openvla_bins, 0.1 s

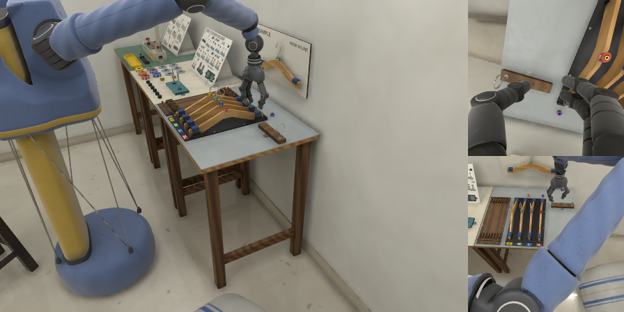R 93 -245 1617, 3 84 54, -63 -40 66, 56, tips 0 -40 177, 15 39 178, -15 38 178. Base. Camera 1651, -4 -84 -54

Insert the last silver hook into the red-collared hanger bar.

138 134 122 127 106 114 93 128 128 128 128 128 128 128 128 128 128 128 128
